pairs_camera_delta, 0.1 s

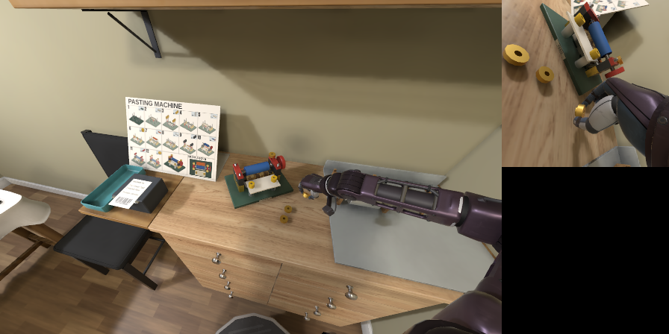R 204 99 614, 11 55 82, -69 -55 47, 11, tips 13 23 104, 14 55 105, 5 38 53, -9 36 47, -18 35 43. Base. Camera 524, 0 -73 -68

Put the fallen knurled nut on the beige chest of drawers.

position x=+0 y=+8 z=-6 rotation rx=+6.0 ry=+2.9 rz=-7.6 grip=-11 thumb thumb_x=+1 thumb_y=+18 thumb_z=-6 index index_x=+2 index_y=-17 index_z=-6 middle middle_x=+0 middle_y=+0 middle_z=+0 ring ring_x=+0 ring_y=+0 ring_z=+0 little little_x=+0 little_y=+0 little_z=+0 | base forward=+0 left=+0 turn_left=+0.0
